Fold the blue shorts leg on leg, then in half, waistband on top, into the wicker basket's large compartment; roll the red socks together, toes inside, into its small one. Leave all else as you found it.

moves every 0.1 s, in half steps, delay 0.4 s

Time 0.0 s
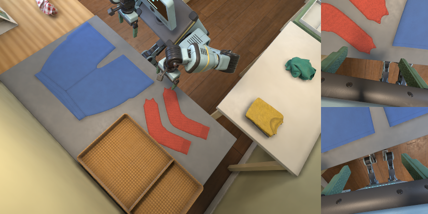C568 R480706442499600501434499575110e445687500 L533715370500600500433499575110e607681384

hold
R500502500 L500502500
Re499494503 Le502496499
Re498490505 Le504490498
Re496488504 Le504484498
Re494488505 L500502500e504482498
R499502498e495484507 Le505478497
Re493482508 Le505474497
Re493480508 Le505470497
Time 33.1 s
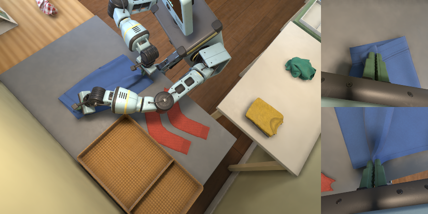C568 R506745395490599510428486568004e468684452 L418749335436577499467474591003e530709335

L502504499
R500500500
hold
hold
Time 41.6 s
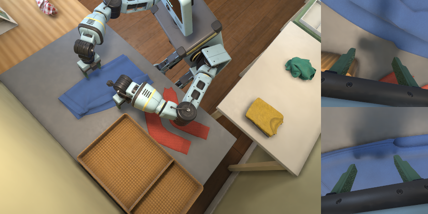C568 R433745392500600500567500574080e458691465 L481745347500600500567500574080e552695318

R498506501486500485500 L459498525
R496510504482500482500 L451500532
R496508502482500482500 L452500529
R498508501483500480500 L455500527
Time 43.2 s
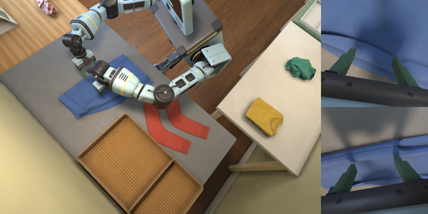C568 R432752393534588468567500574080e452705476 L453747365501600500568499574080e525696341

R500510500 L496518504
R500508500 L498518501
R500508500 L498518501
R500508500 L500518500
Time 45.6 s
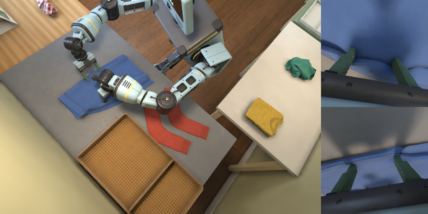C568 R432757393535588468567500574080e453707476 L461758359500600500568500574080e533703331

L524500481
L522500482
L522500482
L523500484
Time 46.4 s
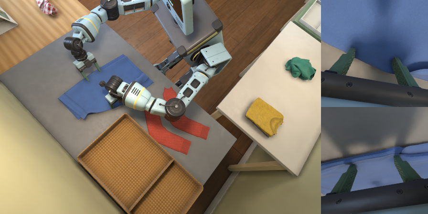C568 R432757393535588468567500574080e453707476 L471758351500600500567500574080e544702323

L518494491
L512492494
L508490498
L504484503
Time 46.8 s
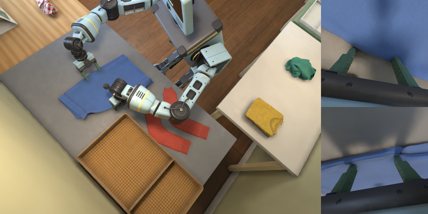C568 R432757393535588468567500574080e453707476 L477757347500600500567500574080e549702320

L503476505
L501472506e501478502
L498468505e499476503
L496466506
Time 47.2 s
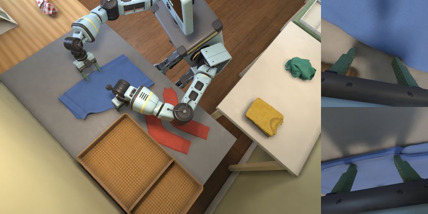C568 R432757393535588468567500574080e453707476 L479755346500600500567500574080e551701319

L498480505
R498506501
hold
hold
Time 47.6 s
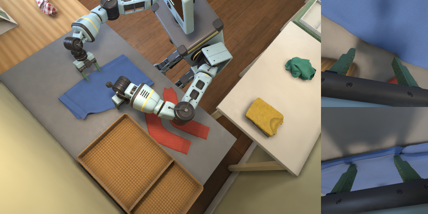C568 R432757393535588468567500574080e453707476 L479749348500600500567500574080e550697319

hold
hold
L498500501
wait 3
R500500500506500508500 L482508518
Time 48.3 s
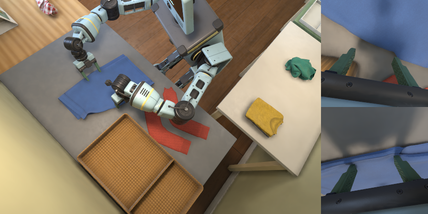C568 R432757393535588468567500574080e453707476 L479747348500600500567500574080e550696319

R504492498514500515500 L468514534
R504490498516500519500 L465518538
R504490498516500519500 L470516533
R504492496516500519500 L476516528
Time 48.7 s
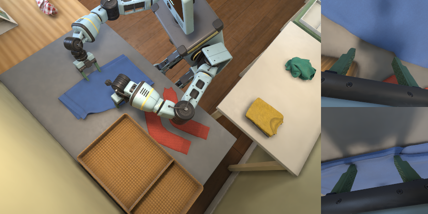C568 R432757393533589470568500574080e453706476 L478747350500600500568500574080e548697320

R503494496516500519500 L481518521
R504500498519500520500 L486520516
R504504498519500520500 L490520512
R501510497519500520500 L493520508
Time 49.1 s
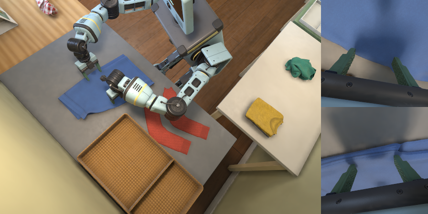C568 R433755392520596482568500574080e454701472 L471751357500600500567499574080e540699325

R499510498518500518500 L496520504
R502510499511500512500 L496518502
R502510499 L498514501
R500510500 L500510500
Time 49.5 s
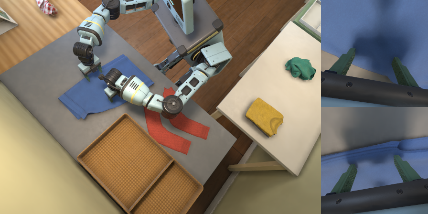C568 R433756392505600495568500574080e456697467 L468755360500600500567500574080e538701327

R500512500 L500508500
L500506500
hold
hold
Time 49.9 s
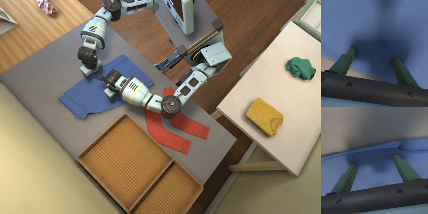C568 R434758392500600500568500574080e457697465 L468758360500600500567500574080e537703328

R500506500500500500490 L500504500500500500490
R500506500500500500490
R498506501500500500497
L500506500500500500497
hold
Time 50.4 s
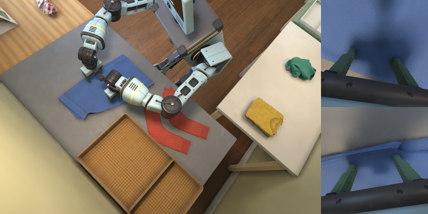C568 R434758392500600500568500574078e458697465 L468759360500600500567500574080e537703328

hold
R498506501500500500490 L500504500500500500490
R500506500500500500490
R500506500500500500497 L499504498500500500497
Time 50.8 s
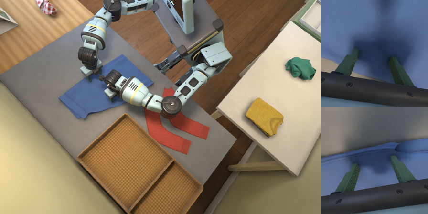C568 R434758392500600500568500574068e458697465 L468759360500600500567500574067e538703328

hold
hold
hold
R497506499500500500490 L500506500500500500490
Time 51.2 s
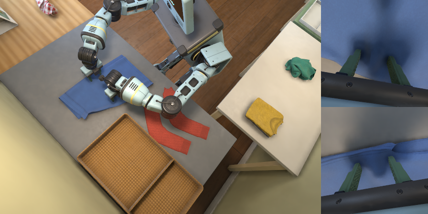C568 R434758392500600500568500574058e458697465 L468759360500600500568500574055e538703328

R497506499500500500490
R500506500500500500497 L499504498500500500497
hold
hold
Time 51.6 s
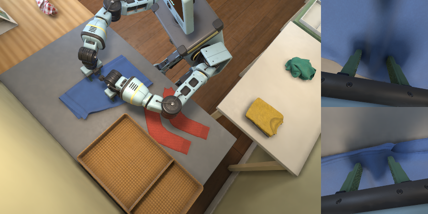C568 R434758392500600500568500574049e458697465 L468759360500600500568500574048e538703328

hold
R500506500499500498490 L499504498499500498490
hold
R498506501500500500497 L500506500
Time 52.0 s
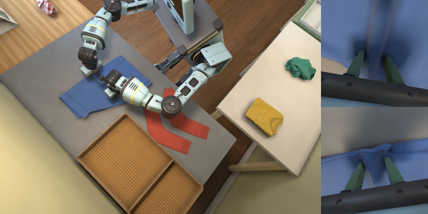C568 R434758392500600500568500574043e458697465 L468759360500600501568500574042e538703328

hold
hold
R498506501500500500490 L500504500500500500490
L500504500500500500490
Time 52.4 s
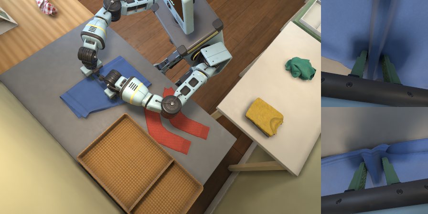C568 R434758392500600500568500574031e457697465 L468759360500600500568500574032e537703328

R500506500502500499497 L499506498500500500497
hold
hold
hold
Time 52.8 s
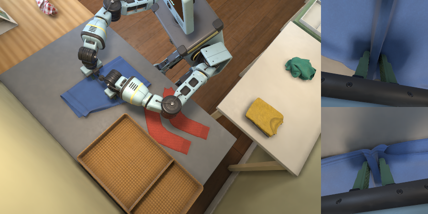C568 R434758392500600500567501574022e457697465 L468759360500600500568500574023e537703328

R500506500500500500490 L500504500500500500490
R500506500500500500490 L500504500500500500490e500494500
R498504501500500500494 L502506499500500500494
R498506501500500500494 L502506499500500500494
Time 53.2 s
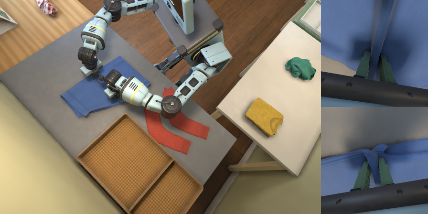C568 R434758392500600500568500574019e458697464 L468759360500600500568500574020e537703328

R498506501500500500495 L502506499499500498494
R498506501500500500495 L502506499499500498495
R498506501502500499495 L500506500500500500495
hold
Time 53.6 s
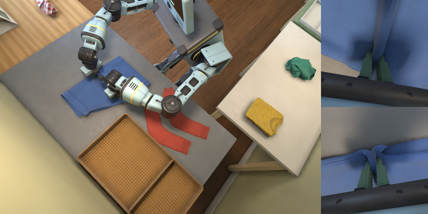C568 R434758392499600500568500574010e458697465 L468758360499600500568500574011e538702328

R498506501500500500500 L502506499
hold
hold
hold
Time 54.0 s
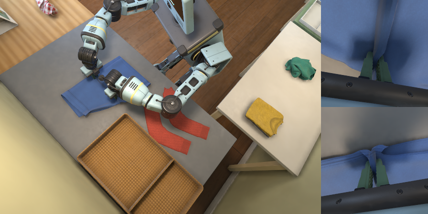C568 R434758392500600500568500574009e458697464 L468758360499600500568501574010e537702328

hold
R498498501 L502498499
R498490501498500501500 L502490499
R498482501 L502482499498500501500
R499476503498500501500 L500476500496500502500
R499470503496500504500 L500472500496500504500
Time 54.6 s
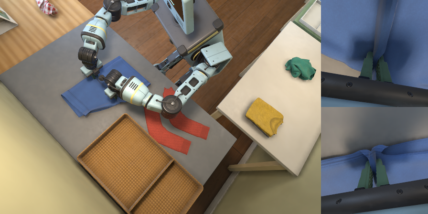C568 R434758392500600500568500574009e458697465 L468758360499600500568501574009e538702328

R498466501495500507500 L500468500494500505500
R500464500492500506500 L502462499492498506500
R500460500492500506500 L502458499492500506500
R498454501493500508500 L502454499492500506500
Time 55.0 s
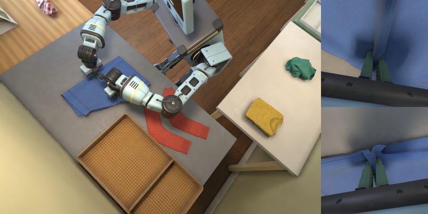C568 R434754392499600498568502574007e457694467 L468754360498600498568502574009e538699327

R500450500493500508500 L501450497492500506500e504466500
R500444500492500506500 L499446498493500508500
R498442501494500505500 L500442500493500508500
R498436501493500508500 L500438500492500506500
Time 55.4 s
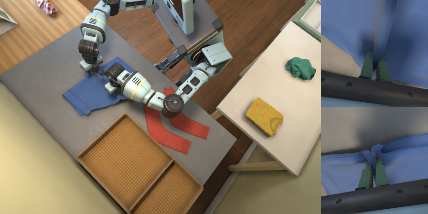C568 R434746392493600493567510573007e455689471 L468745360494600493567510573009e539695327

R500438500493500508500 L502442499494500505500
R499460503 L503462501
L502486499498500501500
hold
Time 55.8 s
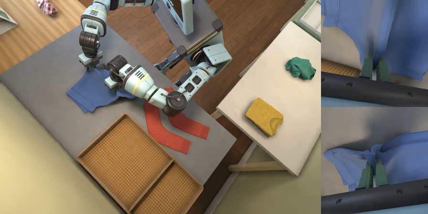C568 R434733392489599487567517573007e455683474 L468733360488598487566518573009e539688328

hold
R500500500
hold
hold
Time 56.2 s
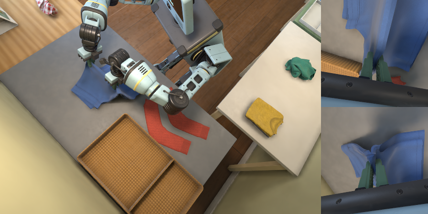C568 R434727392486598485566521572007e456681476 L468727360486598485566521572009e540685328

hold
R498498501 L500498500
R498480501496500504500e502482513 L500480500496500504500
R500460500491500509500 L502460499491500509500
R501450502488500511500 L503450501489500510500
R500450500488500511500 L502450499488500511500e507468505
R498450501490500512500 L499452498488500511500e506464508
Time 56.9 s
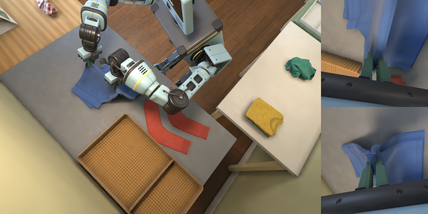C568 R434726392486598485566521572007e456680476 L468726360486598484566521572009e540684328

R498450501490500512500 L500450500489500510500
R500450500488500511500 L503450501489500510500
R500450500488500511500 L502450499488500511500
R498450501488500513500 L500450500488500511500
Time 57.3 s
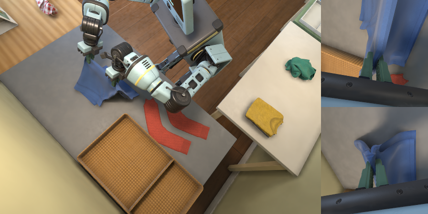C568 R434716392478595476564532570007e456674481 L468715360478594476564533570009e541677329

R498450501490500512500 L500450500489500510500
R498448501489500510500 L500450500489500510500
R498448501488500511500 L500450500488500511500
R498448501488500511500 L503450501488500511500
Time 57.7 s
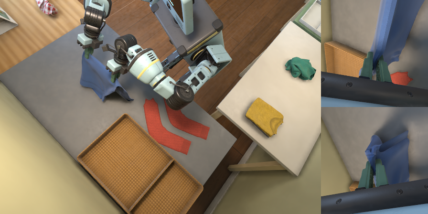C568 R434705392471590468561543567007e457670485 L468705360471590468561543566009e542672331

R500450500488500511500 L503450501489500510500e510470511
R500450500488500513500 L502450499489500510500
R498450501488500513500 L500450500489498510500
R498450501489500510500 L500450500489500510500
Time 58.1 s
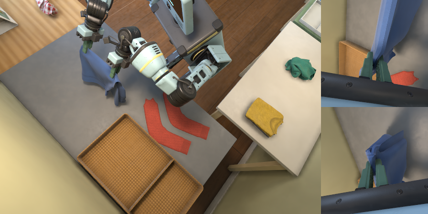C568 R434694392464585461557553563007e458666488 L468694360464584461557554562009e543667333

R498452501489500510500 L500454500489500510500
R500470500 L502472499492500506500
L502490499
hold
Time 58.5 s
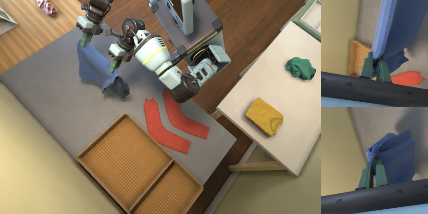C568 R434683392458578454552563558007e459663491 L468683360458578454553562558009e545661335

hold
hold
hold
hold
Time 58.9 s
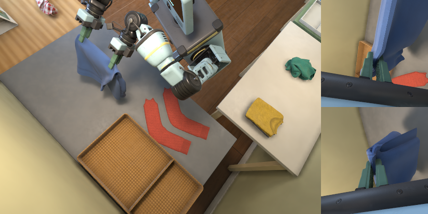C568 R434678392456575451550566555007e459662492 L468678360455574451550567555009e545660336

hold
B500502503
B500506509
B501512516
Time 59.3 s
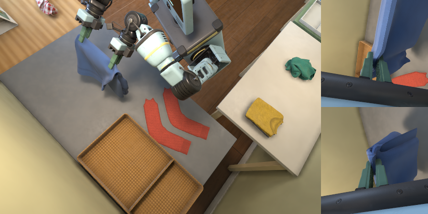C568 R434678392456575451550566555007e459662492 L468678360455574451550567555009e545660336

B501519524
B501524531
B500528536
B500532540
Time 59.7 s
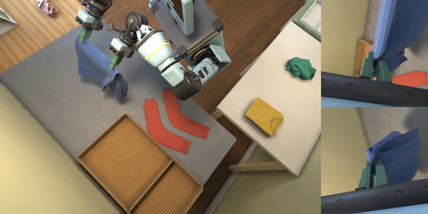C568 R435678388457575450550566556007e459662486 L470678357456574450550567555009e549660333

B500534543
B501535545
B501535545
B500533544
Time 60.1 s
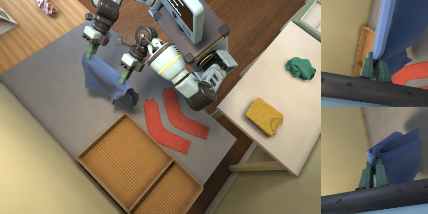C568 R448678364462575446544566561007e463662463 L486678337461574446544567560009e569660320

B500531541
B500529538
B500525532
B501520526
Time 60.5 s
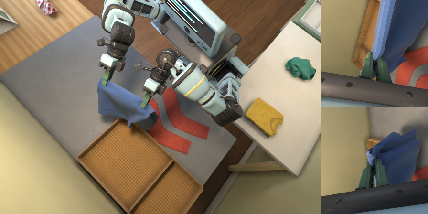C568 R469678333469575441535566566007e470662433 L511678311469574441535567566009e595660306

R497498504498500501500 B501514519
B500508511
hold
hold
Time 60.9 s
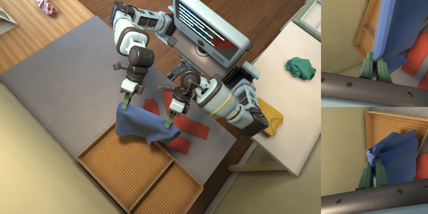C568 R490678311476575438528566570007e479662413 L533678294475574438528567569009e615660299

hold
hold
hold
hold
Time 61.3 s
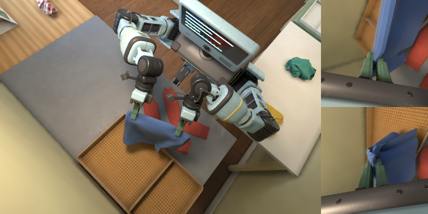C568 R495678306477574437525567570007e480662409 L539678290477574437526567570009e619660298

hold
R500500500 L500500500
hold
hold
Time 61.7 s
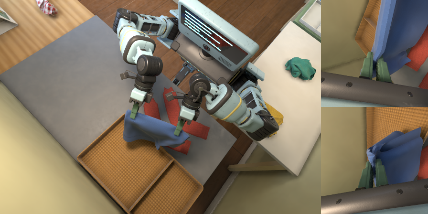C568 R495678307477574437526567570007e480662409 L539678291477574437526567570009e619660298

hold
hold
hold
hold
